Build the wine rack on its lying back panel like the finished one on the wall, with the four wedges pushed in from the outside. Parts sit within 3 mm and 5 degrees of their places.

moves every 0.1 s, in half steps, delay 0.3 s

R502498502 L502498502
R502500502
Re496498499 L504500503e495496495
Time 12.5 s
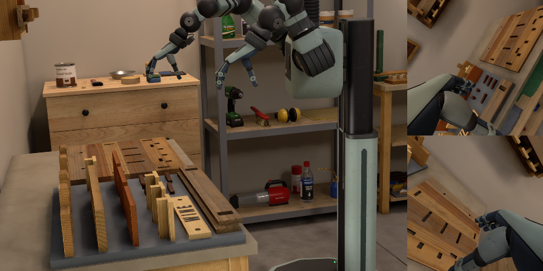C513 R462565744500600500400500500081t513490603i518589604m503590605r489590602e530507796 L520560667500600500600500500081t513510603i518411604m503411605r489410602e550484718

Le491492493
Re492490501 Le489488490
Re492488503 L502500502e485484488
R504500503e490484503 Le484480486
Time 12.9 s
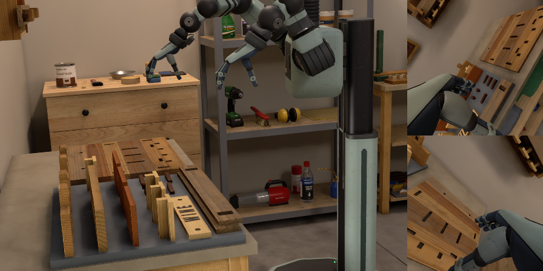C513 R462565744501600500400501500081t513490603i518589604m503590605r489590602e530506796 L520560667500600500600500500081t513510603i518411604m503411605r489410602e550483718

Re488482502 Le482478483
Re488480500 L504500503e480476481
Re488478500 Le481474479
Re486480500 Le479474479
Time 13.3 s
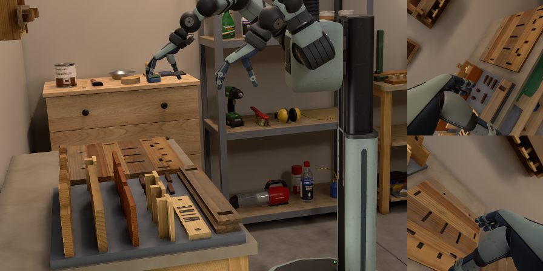C513 R462565745501600500400501500081t513490603i518589604m503590605r489590602e529503797 L520560667500600500600500500081t513510603i518411604m503411605r489410602e548479716

Re486480500 Le479474477
Re488480498 Le479476475
R502498502e488480496 L504498503e479478475
Re488482496 Le479478475
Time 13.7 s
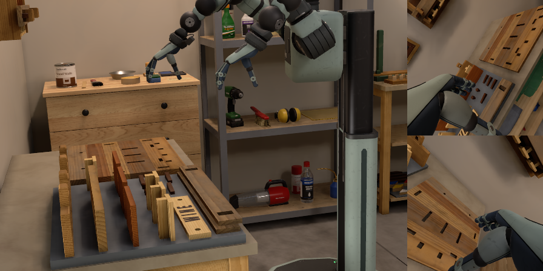C513 R463565744501600500400501500081t513490603i518589604m503590605r489590602e525497797 L520560667500600500600500500081t513510603i518411604m503411605r489410602e543472710

Re488482496 Le481480475
Re490484497 L504498503e483482476
R502498502e492486497 Le485484480
Re492490497 Le486488484
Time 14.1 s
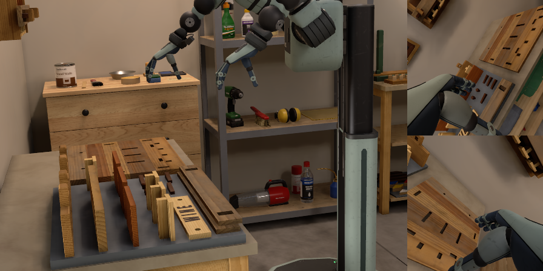C513 R462565744501600500400501500081t513490603i518589604m503590605r489590602e523493797 L520560667500600500600500500081t513510603i518411604m503411605r489410602e540468706

Re494492497 Le490492487
Re496494497 L504496503e493494491
R504496503 Le495496495
hold
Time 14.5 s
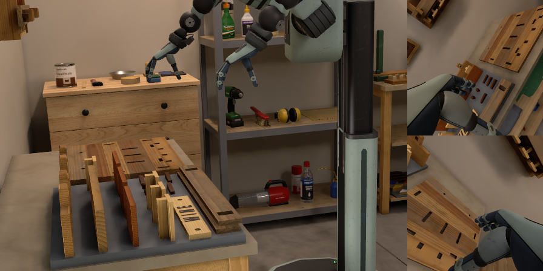C513 R462565744501600500400501500081t513490603i518589604m503590605r489590602e522489797 L520560667500600500600500500081t513510603i518411604m503411605r489410602e537464701

hold
hold
B500502499
B500507496
B501515491
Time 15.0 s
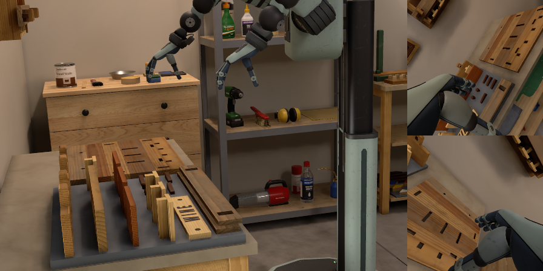C513 R463565744501600500400501500081t513490603i518589604m503590605r489590602e521488797 L520560667500600500600500500081t513510603i518411604m503411605r489410602e536463699

R502500498 L502500498 B502523486
B503531481
B503538478
B503543474
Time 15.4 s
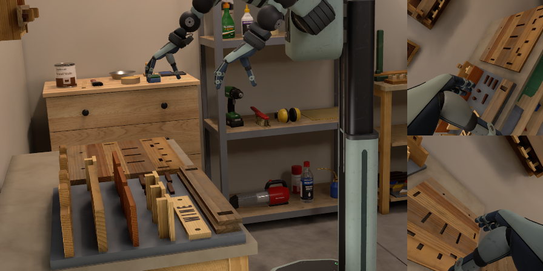C513 R462565744500600499400500502081t513490603i518589604m503590605r489590602e522488794 L518560665500600500600500498081t513510603i518411604m503411605r489410602e535463697

B504548471
B505552469
B505554468
B505555467
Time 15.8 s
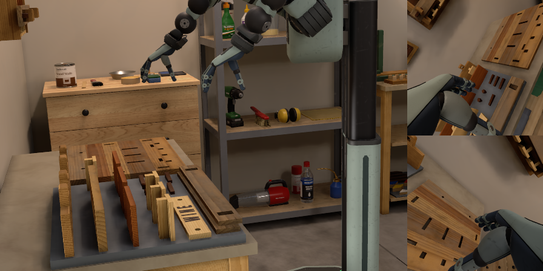C513 R458565736501600500400501509081t513490603i518589604m503590605r489590602e522488784 L508560653500600500600500491081t513510603i518411604m503411605r489410602e529463686

B505556466
B505556466
B505555467
B505551469
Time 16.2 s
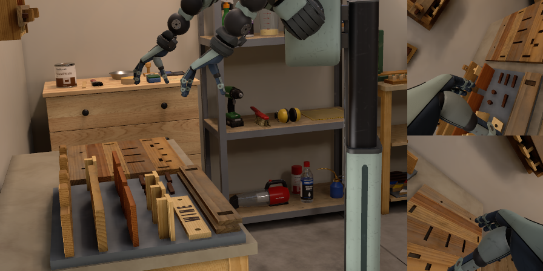C513 R453565726501600500402501519081t513490603i518589604m503590605r489590602e521488768 L494560639500600500598500481081t513510603i518411604m503411605r489410602e518463669

B504547472
B504543474
B503537478
B502530482
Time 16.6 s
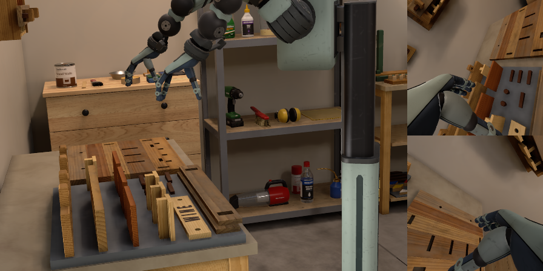C513 R446565717501600500404501529081t513490603i518589604m503590605r489590602e518488752 L479560626500600500596500471081t513510603i518411604m503411605r489410602e506463655

B502522486
B501515491
B500507496
hold
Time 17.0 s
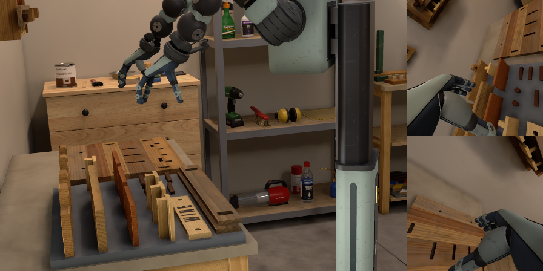C513 R442565712501600500406501535081t513490603i518589604m503590605r489590602e516488742 L468560619500600500594500465081t513510603i518411604m503411605r489410602e497463645

hold
hold
hold
hold
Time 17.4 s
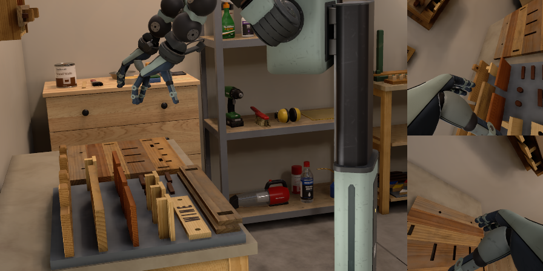C513 R441565711500600500407501536081t513490603i518589604m503590605r489590602e515488739 L467560618500600500593500464081t513510603i518411604m503411605r489410602e494463643

hold
hold
hold
hold
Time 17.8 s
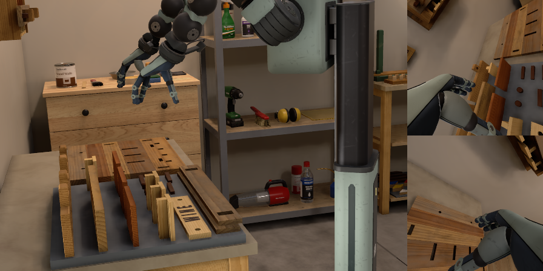C513 R441565711501600500407501536081t513490603i518589604m503590605r489590602e515488739 L467560618500600500593500464081t513510603i518411604m503411605r489410602e494463643

hold
Li501500500r500511501
Lm501500500r500539494
Li502500500m502500500r501552474
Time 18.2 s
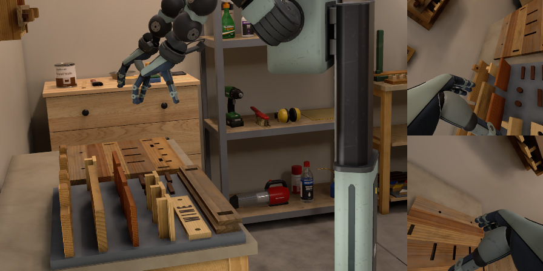C513 R441565712500600500407501536081t513490603i518589604m503590605r489590602e515488739 L467560618500600500593500464081t513510603i518411604m503411605r489410602e494463643

Lr502541458
Lr502519461
hold
hold
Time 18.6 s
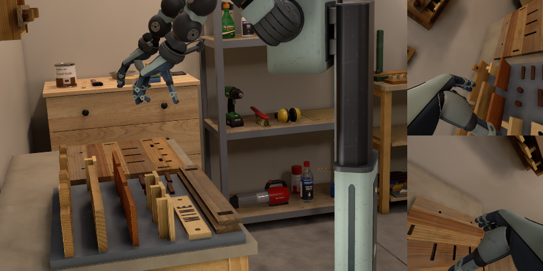C513 R441565711500600500407501536081t513490603i518589604m503590605r489590602e515488739 L467560618500600500593500464081t513510603i519411604m505411605r490456588e494463643

R521498527500498500500t500501500i500499500m500499500r500499500 L504510486500516500500t500499500i500503501m500501500r500500497
R539498556t500504501i500496501m500496500r500496500 L506524473500536500500t500496501i500507501m500504500e499508419
R549498573500496500500t500507501i500493501m500493500r500493500 L507534463500550500500t500493501i500510501m500508500e496520398
R554498578500496500500t500509501i500491501m500490500r500490500 L508538455500560502500t500491501i500511500m500510500e494534398
